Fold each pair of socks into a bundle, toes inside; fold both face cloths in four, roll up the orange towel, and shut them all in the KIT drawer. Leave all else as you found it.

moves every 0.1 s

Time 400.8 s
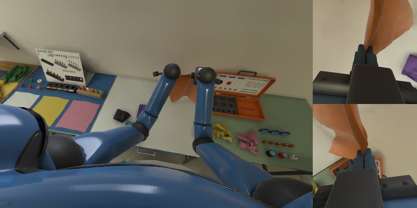C558 R560634384512571569512430570007e554640280 L523634391512571569488570430007e478636296 E510558

R499510493498500500500 L499509493
R498511492498500501500 L498511492498500500500
R498512491498500501500 L498512491498500500500
R498513490497500500500 L498514490497500501500
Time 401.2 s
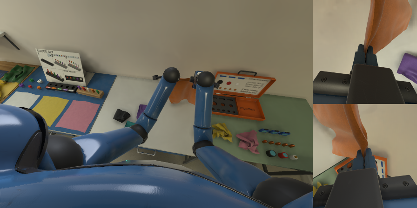C558 R560640381512574567513432573007e554642277 L523640387512574567488567427007e476638293 E510558

R498514489497500500500 L498514489497500501500
R498515488497500501500 L498515488497500500500
R497516486496500501500 L498516486496500500500
R497516485496500501500 L497517485496500501500
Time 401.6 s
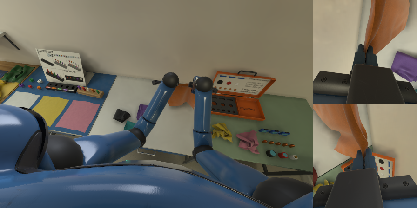C558 R559647375511577563514436576007e554645272 L522647382511577562487563424007e474641289 E510558

R497518484496500501500 L497518484496500501500
R497519483495500501500 L497518483496500501500
R497520482495500501500 L497519482495500501500
R497520482495500501500 L497520482495500501500
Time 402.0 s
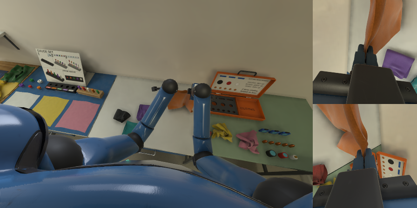C558 R557656367510581557514442580007e554647265 L521655374510581557486558420007e472644284 E510558

R497520481495500501500 L496521481495500501500
R497520481494500501500 L496521481494500501500
R497521481494500501500 L497521482494500501500
R496522482494500501500 L497521482494500501500
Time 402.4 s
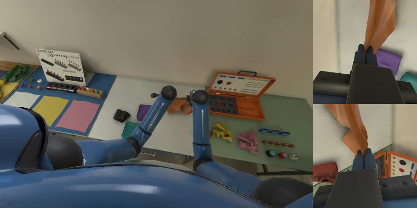C558 R556664360509585551515448584007e554649259 L519664367509585551486552416007e469646279 E510558

R496521482493500501500 L497521481493500501500
R497521481493500501500 L496521481493500501500
R497520482493500501500 L496519483493500501500
R498512489 L498512489
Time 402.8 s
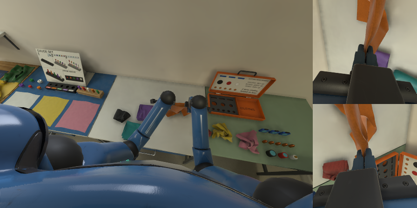C558 R555674352508590542516457589006e554650253 L518674358507591542485542411007e466648276 E510558

hold
hold
hold
hold
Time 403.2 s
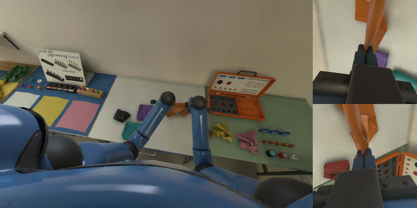C558 R555674351507590542516457589006e554651252 L518674358507591542485542411007e466648275 E510558

hold
R498508492497500501500 L498509492497500501500
R497518484494500501500 L497518484494500501500
R497521481493500501500 L497521480493500501500
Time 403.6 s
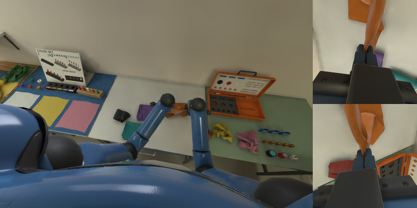C558 R554679347507593537516463591006e554651250 L517679353507593536485537408007e465648274 E510558

R496520480493500501500 L497520480493500501500
R496521479491500502500 L496520480492500502500
R496521479489500502500 L496521479490500502500
R497521479489500502500 L496521479488500502500
